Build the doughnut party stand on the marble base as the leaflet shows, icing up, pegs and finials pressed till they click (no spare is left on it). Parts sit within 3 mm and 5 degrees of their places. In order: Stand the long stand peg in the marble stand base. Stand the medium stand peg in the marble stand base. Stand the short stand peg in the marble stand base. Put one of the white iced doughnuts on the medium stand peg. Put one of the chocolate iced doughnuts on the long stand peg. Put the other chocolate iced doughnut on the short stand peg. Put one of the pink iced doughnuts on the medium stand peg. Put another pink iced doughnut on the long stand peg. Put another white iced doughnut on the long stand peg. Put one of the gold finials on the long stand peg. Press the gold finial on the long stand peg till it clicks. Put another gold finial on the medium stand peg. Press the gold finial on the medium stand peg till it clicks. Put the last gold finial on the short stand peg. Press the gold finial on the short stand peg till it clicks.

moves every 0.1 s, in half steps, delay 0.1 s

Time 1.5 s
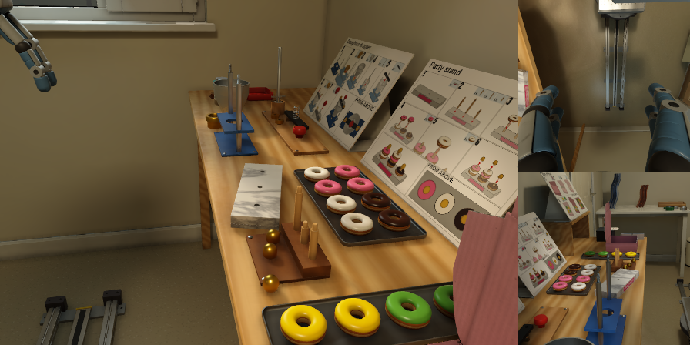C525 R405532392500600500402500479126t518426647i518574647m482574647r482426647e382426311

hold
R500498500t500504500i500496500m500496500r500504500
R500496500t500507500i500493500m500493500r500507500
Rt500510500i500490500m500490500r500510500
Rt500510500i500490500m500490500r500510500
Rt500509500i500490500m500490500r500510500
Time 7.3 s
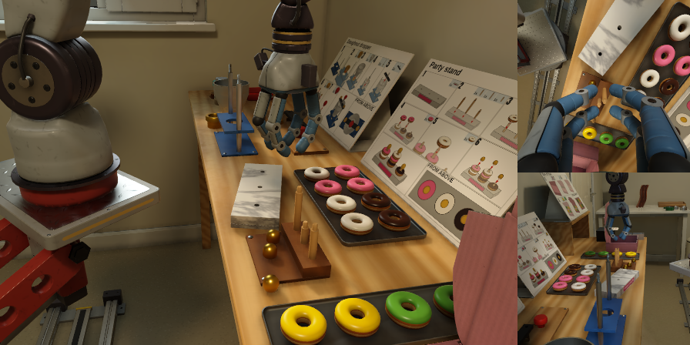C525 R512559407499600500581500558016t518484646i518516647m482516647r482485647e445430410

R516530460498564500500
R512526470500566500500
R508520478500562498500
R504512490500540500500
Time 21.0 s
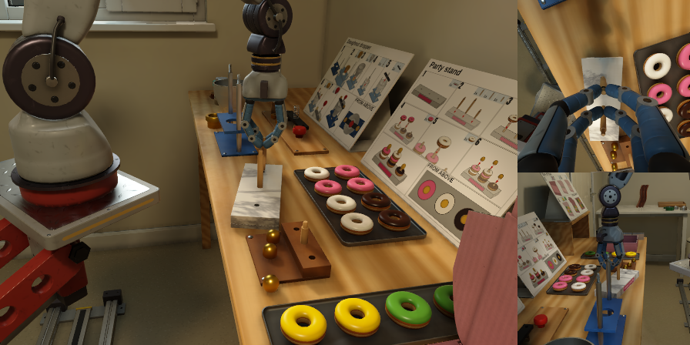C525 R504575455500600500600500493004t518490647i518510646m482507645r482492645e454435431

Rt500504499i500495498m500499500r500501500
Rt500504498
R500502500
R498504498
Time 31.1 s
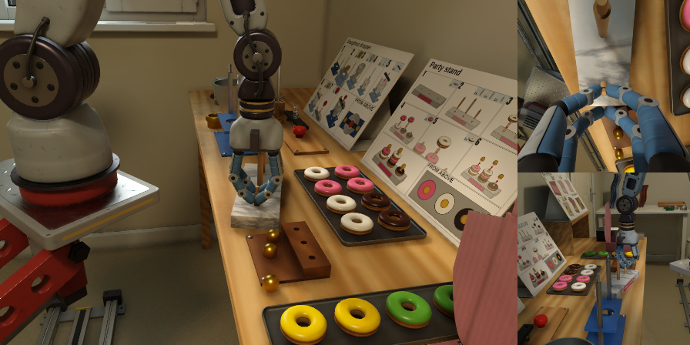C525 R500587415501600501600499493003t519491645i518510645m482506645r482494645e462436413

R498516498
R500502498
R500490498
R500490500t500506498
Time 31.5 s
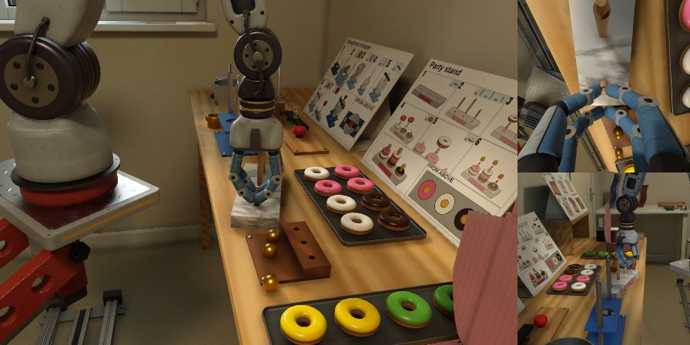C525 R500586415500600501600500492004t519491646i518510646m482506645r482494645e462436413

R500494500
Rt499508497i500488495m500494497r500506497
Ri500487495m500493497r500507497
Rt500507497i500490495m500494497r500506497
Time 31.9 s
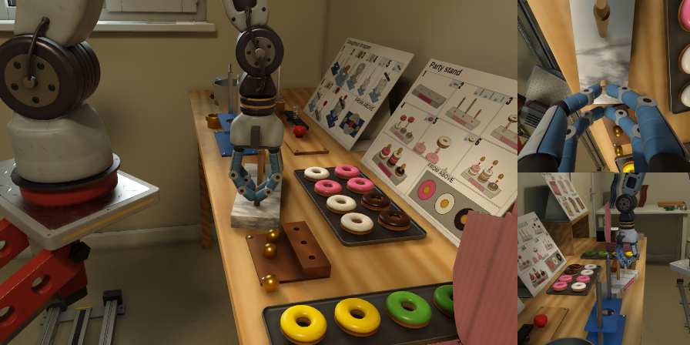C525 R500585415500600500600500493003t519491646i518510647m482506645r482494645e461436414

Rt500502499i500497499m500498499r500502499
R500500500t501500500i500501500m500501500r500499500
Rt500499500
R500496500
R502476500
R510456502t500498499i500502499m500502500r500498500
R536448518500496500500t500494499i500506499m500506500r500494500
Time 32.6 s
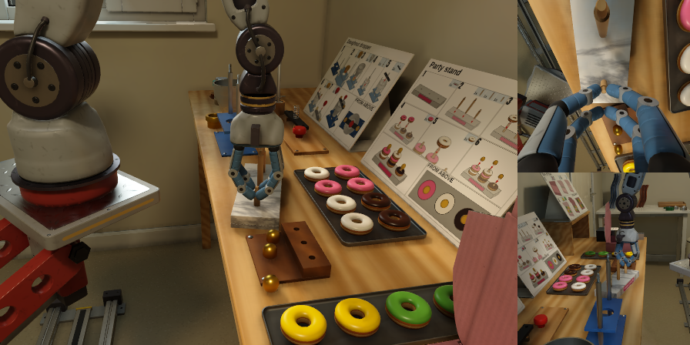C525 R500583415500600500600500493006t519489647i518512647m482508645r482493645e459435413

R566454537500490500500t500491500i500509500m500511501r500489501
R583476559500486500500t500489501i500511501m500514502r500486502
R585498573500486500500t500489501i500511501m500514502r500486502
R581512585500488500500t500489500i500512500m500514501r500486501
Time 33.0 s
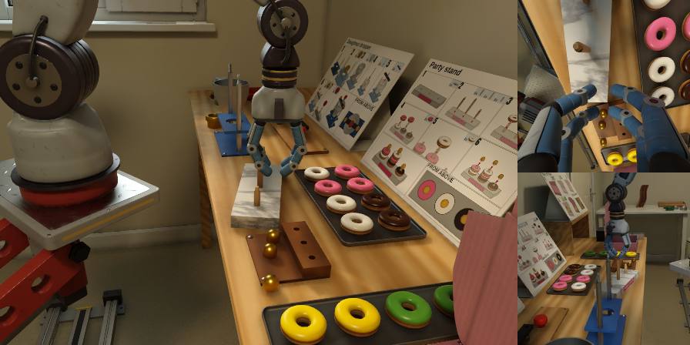C525 R511574422500600500600500498022t519481646i518519646m482517646r482483646e457434416

R577514589500488500500t500489500i500512500m500513500r500487500
R571516595500486500500t500490500i500511500m500512500r500488500
R563518599502486500500i500507500
R551520603502486500500m500504500
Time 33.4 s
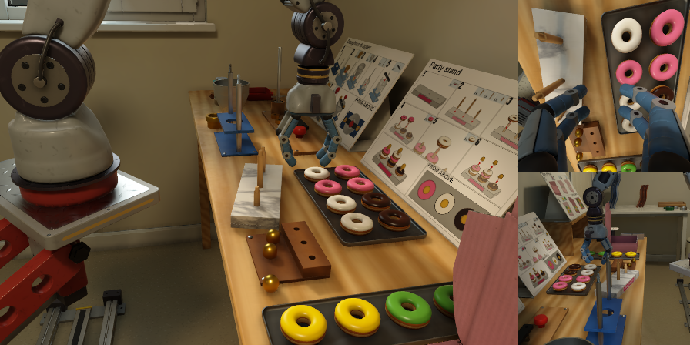C525 R527577440499600499600501507049t519467647i518533647m482532647r482468647e469441425

R541524599502488498500
R523530580502488498500
R509530552502488500500
R502522526500492500500
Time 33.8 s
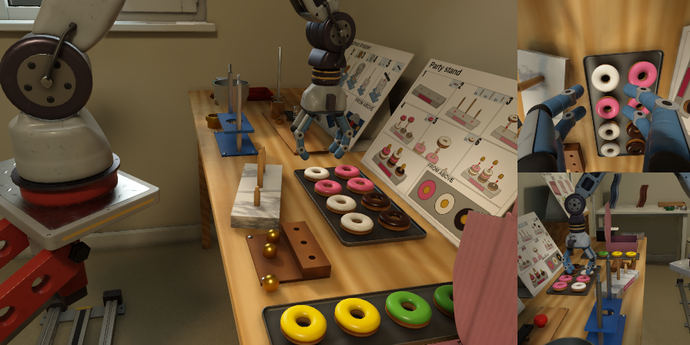C525 R535582459500600500599500517056t519464647i518536647m482536647r482464647e477448436

hold
hold
hold
hold
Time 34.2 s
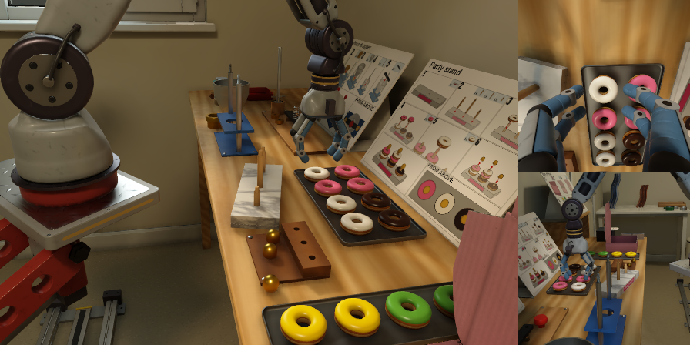C525 R535585462500600499598500520056t519464647i518536647m482536647r482464647e479450439

R500522498
R500544496502498500500
R500552496
R500542498t500502500i500498500m500498500r500502500
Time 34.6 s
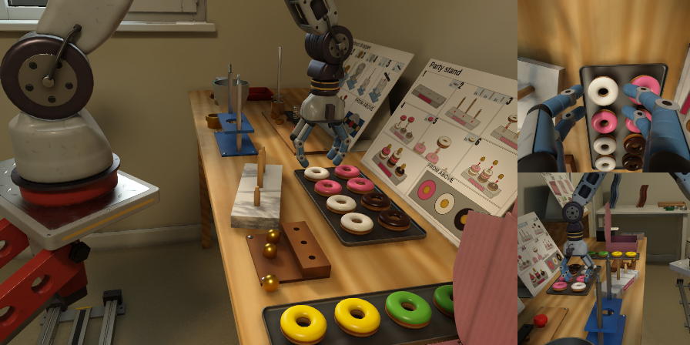C525 R535589462500600500598500520056t519464647i518536647m482536647r482464647e481452439

R498532500t500505500i500495500m500495500r500505500
R500522500t500505500r500509500
R500510500t500506500i500495500m500495500r500505500
R500504500t500506500i500495500m500495500r500505500
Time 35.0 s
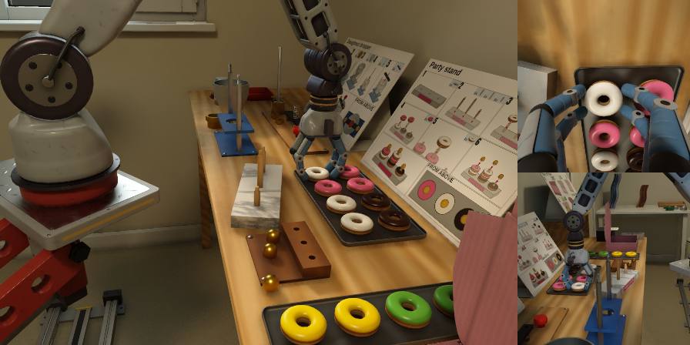C525 R535596462500600500598500521051t519467647i518534647m482534647r482466647e485456440

Ri500495500m500495500r500504500
Rt500502499i500496499m500497499r500504499
Rt500504498i500493498m500494498r500506498
R500494500
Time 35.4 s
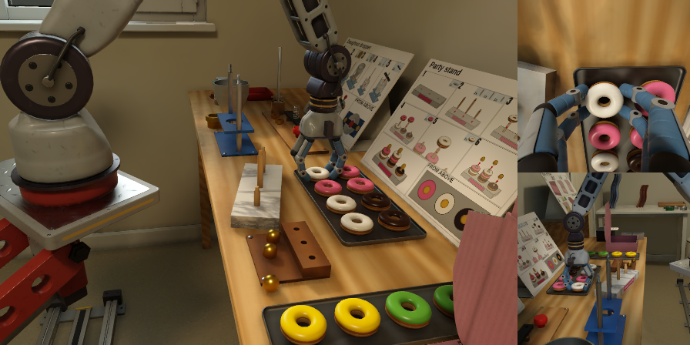C525 R535597462500600500598500521043t519471647i518530647m482530647r482471647e485456441

R500484500m500495499r500505499
R498462500i500495499
R490444500
R468428498500508500500
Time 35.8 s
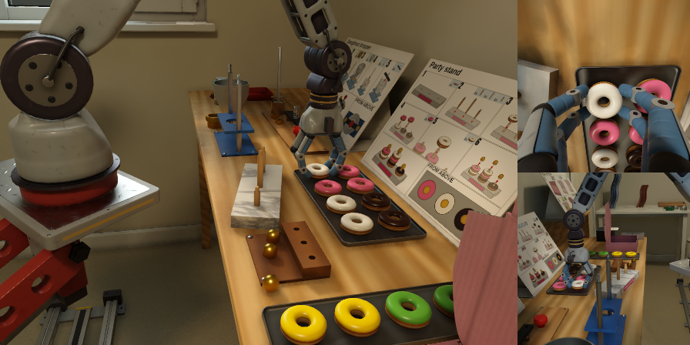C525 R535593462500600500598500521041t519472646i518529646m482529646r482472646e483454440

R444426495500516500500
R422430493500520500500
R408444493500520500500
R402456493500520500500
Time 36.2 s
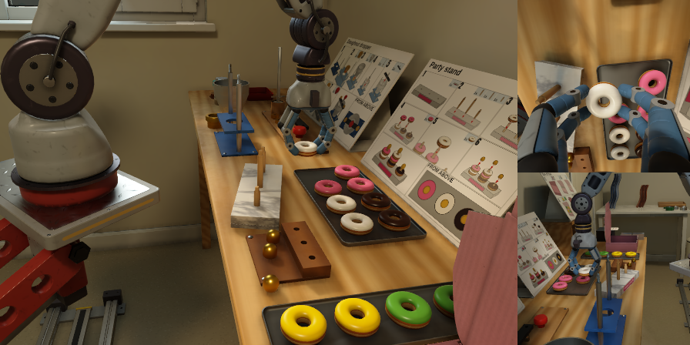C525 R525579461500600501599499512040t519473646i518528646m482528646r482473646e469443436

R406466493500520502500
R426484493500520502500
R448504495500518502500
R474510498
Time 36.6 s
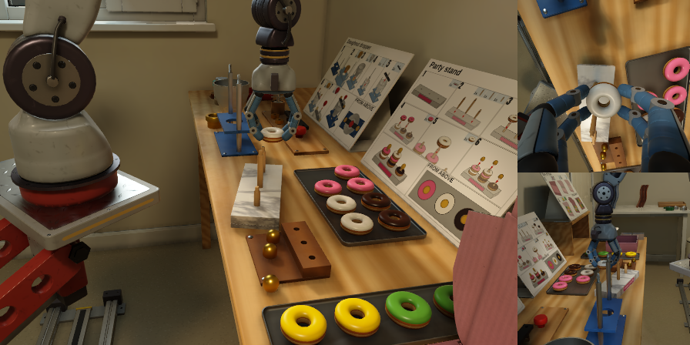C525 R507572460501600501600499498039t519473646i518528646m482528646r482473646e454435432

hold
hold
R500508500
R500518500500502500500
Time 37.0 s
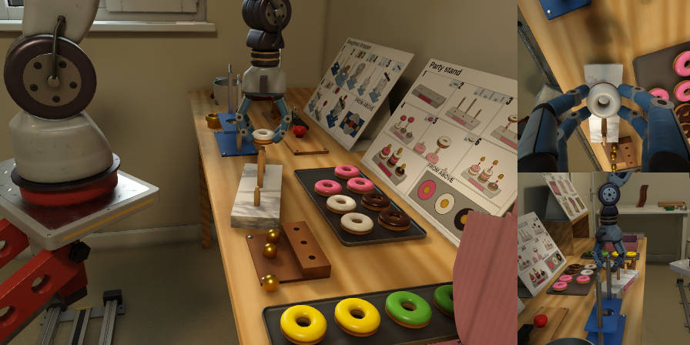C525 R503573459500600501600500493039t519473646i518528646m482528646r482473646e453434432

R500534500
R500546500500500500500
R500558500
R500560498
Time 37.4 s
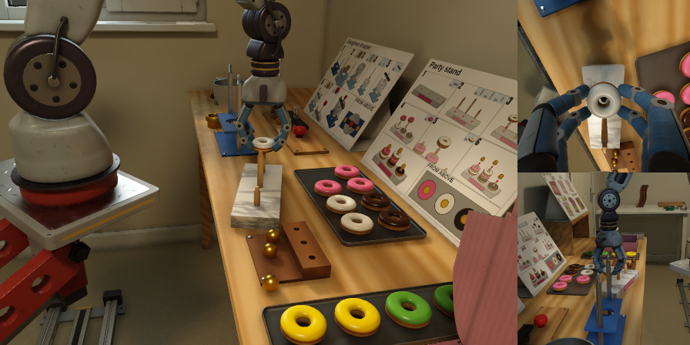C525 R503579459500600501600500493039t519473646i518528646m482528646r482473646e457437434

R500554500
R500540500t500501500i500498499m500498499r500503499
R500524500i500499500m500499500r500501500
R500512500t500499500i500501500m500501500r500499500
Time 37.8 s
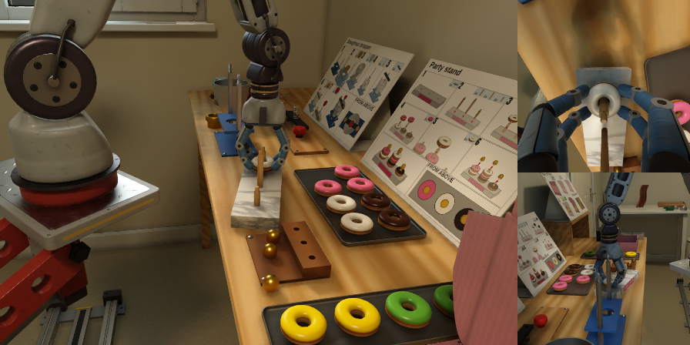C525 R503590459500600501600500493039t519473646i518528646m482527646r482473646e466442439

hold
Rt500499500i500501500m500501500r500499500
Rt500498500i500502500m500501500r500499500
Rt500497500i500503500m500504500r500496500
Rt500493500i500507500m500508500r500491500
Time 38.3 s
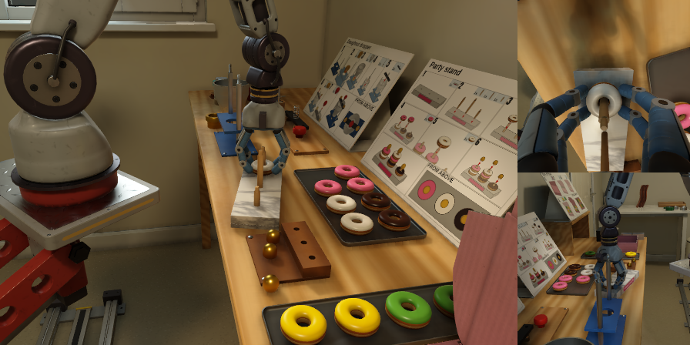C525 R503591459500600501600500493043t519471646i518530646m482529646r482472646e467443439

hold
R500498500m500504500
R500480500t500498500r500498500
R502456498
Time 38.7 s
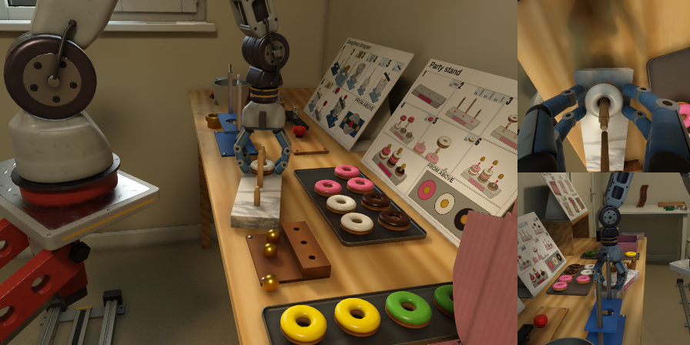C525 R503591459500600501600500493055t519465646i518535646m482536646r482464646e467443439

R510424494500496500500t500499501m500501501
R524408488500492500500
R550414475500490500500
R576440463498490500500
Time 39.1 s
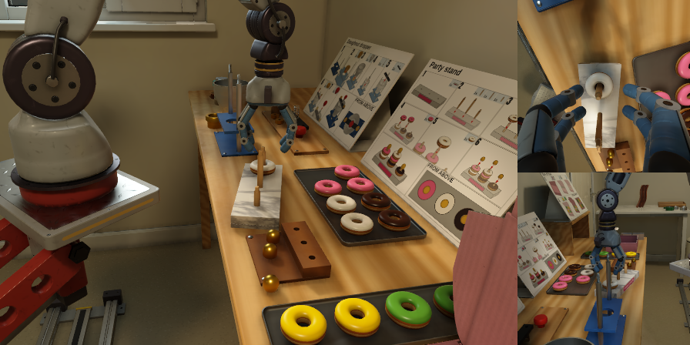C525 R507575458500600501600500497056t519464647i518536646m482537647r482464646e458437433

R595472453498488500500
R601500449500488500500
R603520447500490500500
R603530447498490500500
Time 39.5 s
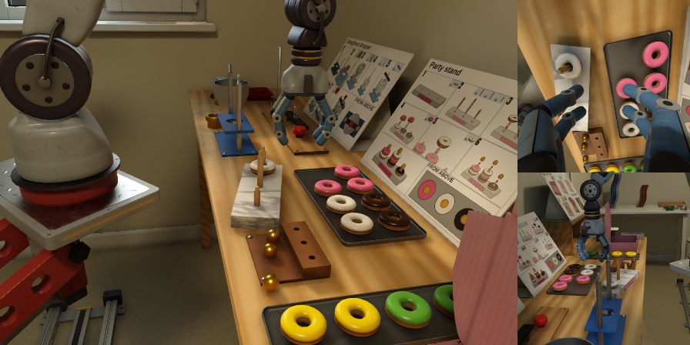C525 R526571448500600501600500505056t519464647i518536646m482537647r482464646e462438428

R601536449498488500500
R601538449500488498500
R599538451500490498500
R595538451498490498500
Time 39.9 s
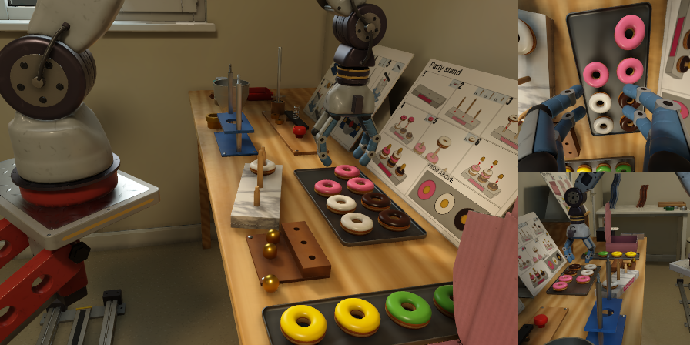C525 R546578437500600501599500512056t519464647i518536646m482537647r482464646e479447425

R576536461498490498500
R554530473500490498500
R528518486500492500500
R512508494
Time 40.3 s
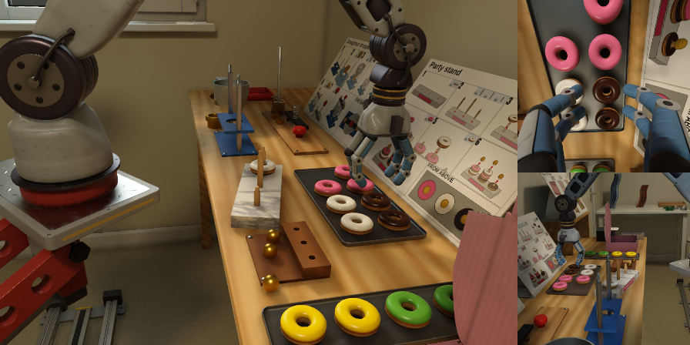C525 R561585430500600500598500519056t519464647i518536646m482537647r482464646e491457422

hold
hold
R498522498
R498544498500500498500
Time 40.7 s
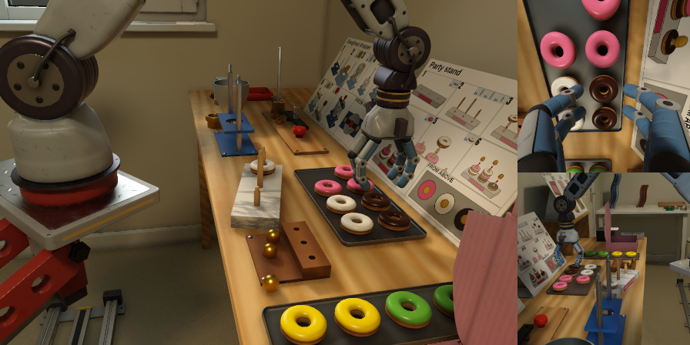C525 R561585430500600500598500520056t519464647i518536646m482537647r482464646e492458421

R498552498
R500540500t499502500i500499501m500498500r500502501
R500530500t499505500i500495501m500495500r500505501
R500520500t500505500i500492500m500491500r500508500
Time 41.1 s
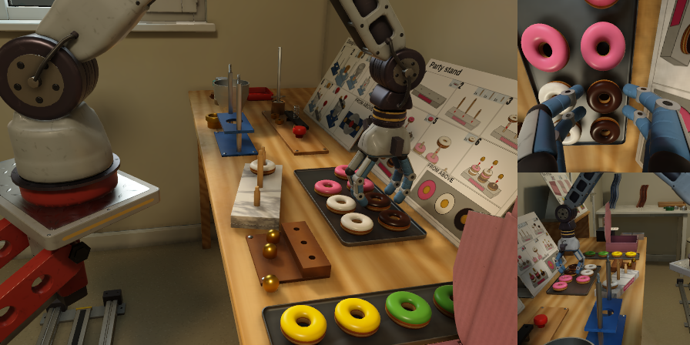C525 R561595430500600500598500520055t518465647i518536647m482536647r482464647e496462422

R500512500t500505500i500495500m500495500r500505500
Rt500506500i500494500m500494500r500506500
Rt500502499i500498499m500497499r500503499
Rt500504498i500493498m500493498r500507498
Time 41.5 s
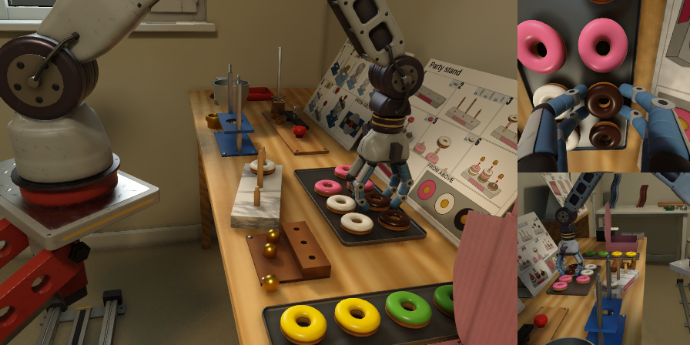C525 R561597430500600500598500520043t518470647i518530647m482530647r482470647e497464422

R500498500
R500492500t500503500
R498484500t500503500i500495499m500495499
R490466502
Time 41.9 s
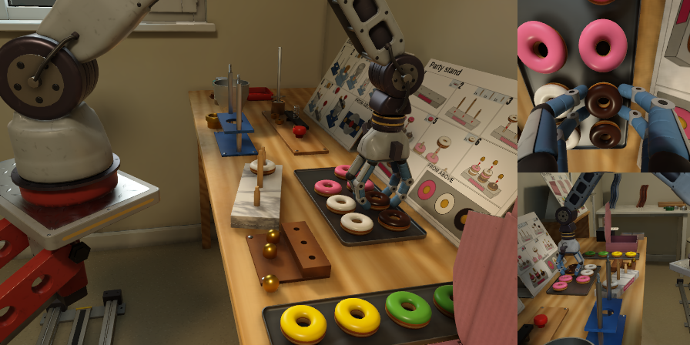C525 R561596430500600500598500520041t518471646i518528646m482528646r482471646e497464422

R476450504
R446442509500504500500
R418446513500510500500
R400450517500514500500
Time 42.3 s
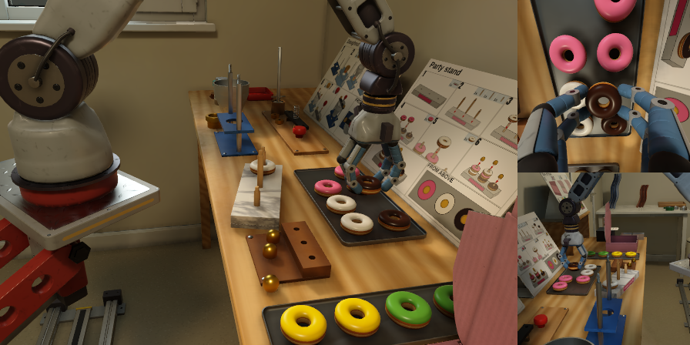C525 R554586431501600500598499519040t518471646i518528646m482528646r482472646e490456422

R396454517500514500500
R396456517500512502500r500504500
R396454517500512502500
R396456519500514502500
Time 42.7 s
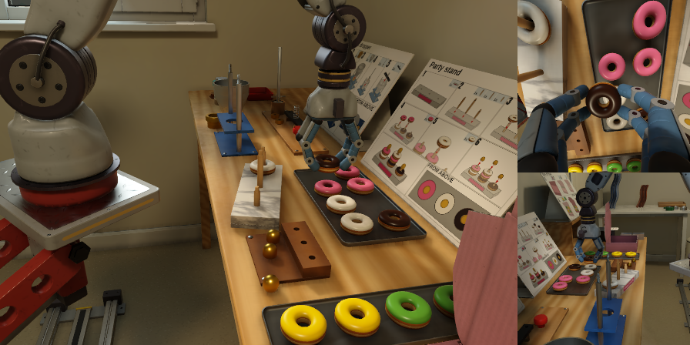C525 R533577434501600500600499509040t518472646i518527646m482527646r482473646e473443423

R394456517500514502500
R398460517500514502500m500497500
R402464517500512502500i500497500r500503499
R422484513500512502500
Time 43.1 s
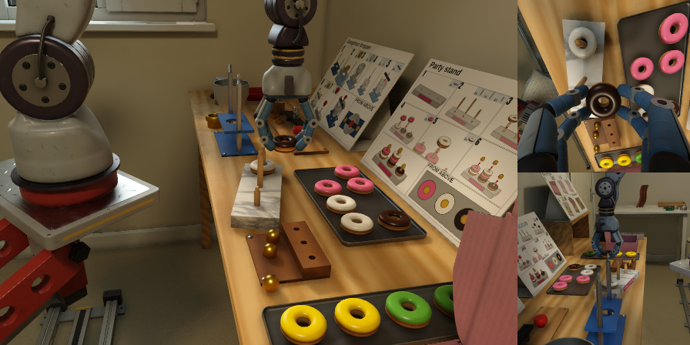C525 R511568438501600500600499499040t518472646i518527646m482527646r482473647e454433422

R446504509500512502500
R474510504500508502500m500497499
R490504502
hold
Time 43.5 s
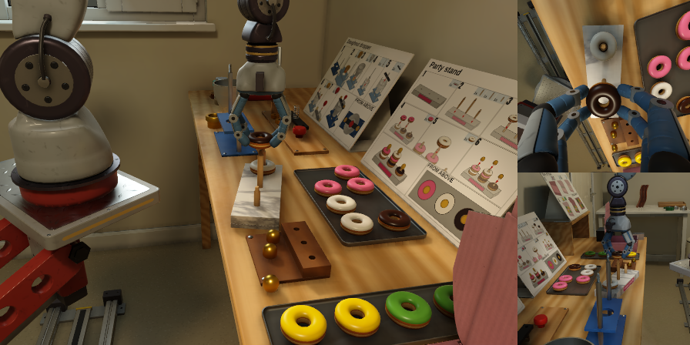C525 R501568439501600499600499493039t518472646i518527646m482527646r482473646e445430421

hold
R502508500
R504518498
R502532498
R502544500
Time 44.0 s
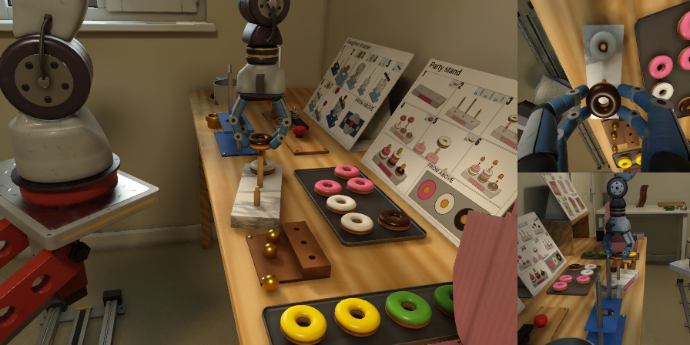C525 R502569439500600499600500493039t518472646i518527646m482527646r482473646e447431422

R500554502
R500560500
R500560500
R500560500
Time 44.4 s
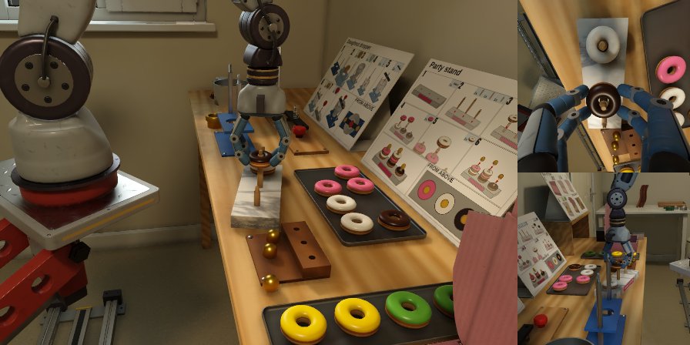C525 R502580439500600499600500493039t518472646i518527646m482527646r482473646e456435425

R500550500
R500540500m500498500
R500522500t500501500i500499500m500499500r500501500
R500512500t500499500i500501500m500501500r500499500
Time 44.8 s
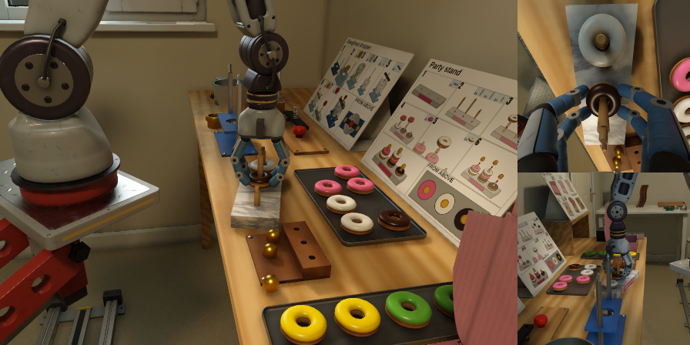C525 R502590439500600499600500493039t518472646i518527646m482527646r482473646e466440428

hold
Rt500499500i500501500m500501500r500499500
Rt500499500i500501500m500501500r500499500
Rt500496500i500504500m500503500r500497500
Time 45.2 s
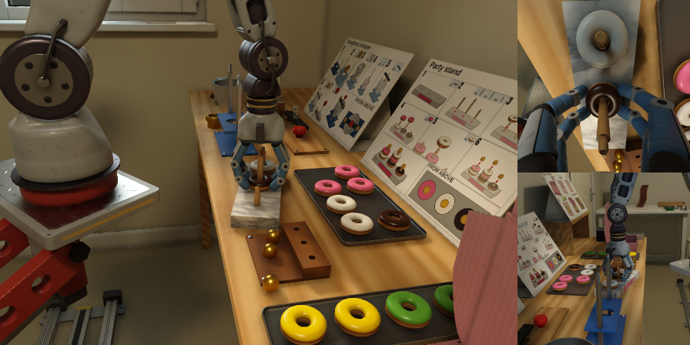C525 R502592439500600500600500493042t518471646i518528646m482528646r482472646e468441429

Rt500492500i500508500m500507500r500492500
Rm500507500r500492500
Rt500497500r500495500
R500496500m500503500
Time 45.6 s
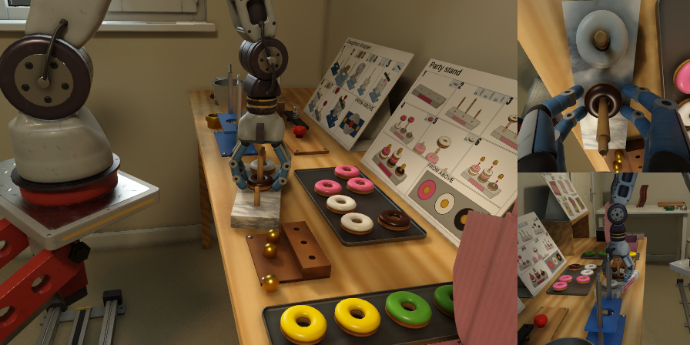C525 R502592439500600500600500493056t518463646i518535646m482534646r482465646e468441429

R500476500
R500452498500504500500
R506422496500518498500
R518404492500534500500
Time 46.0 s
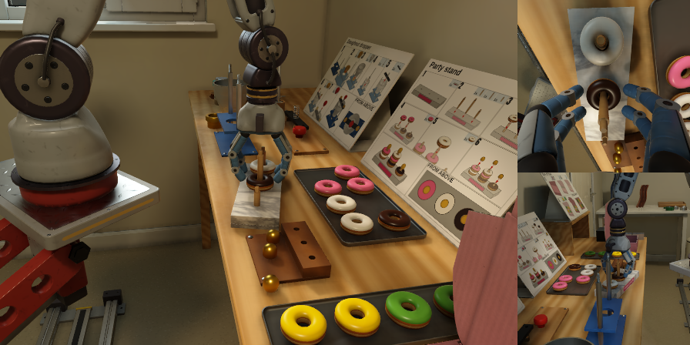C525 R502585439500600500600500491056t518464646i518536646m482536646r482464646e463438427

R538400482500544500500
R562416473500546500500
R584444463500546500500
R601472457500546500500
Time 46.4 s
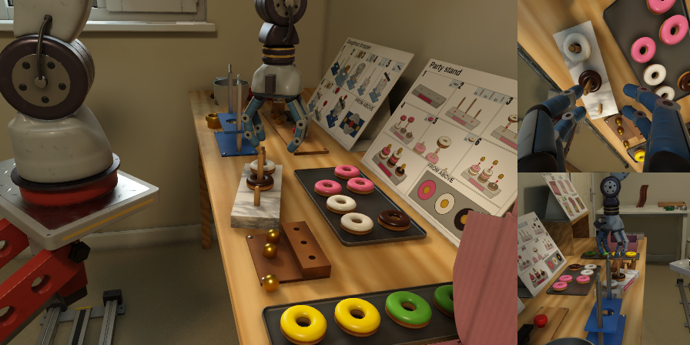C525 R511566435501600500592499461056t518464646i518536646m482536646r482464646e450432421

R607500453500546500500
R607518453500544500500
R607530455500544500500
R605534455500544500500
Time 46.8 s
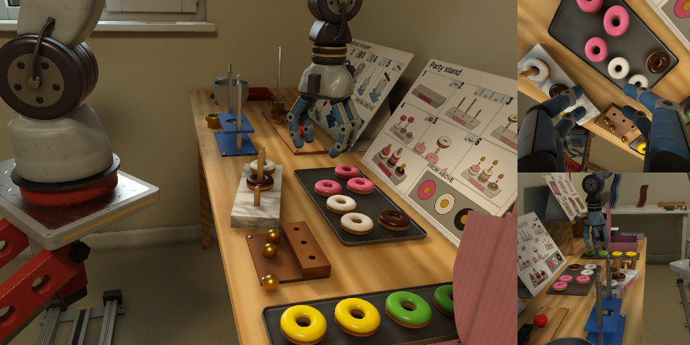C525 R533567426500600500575500434056t518464646i518536646m482536646r482464646e463437418

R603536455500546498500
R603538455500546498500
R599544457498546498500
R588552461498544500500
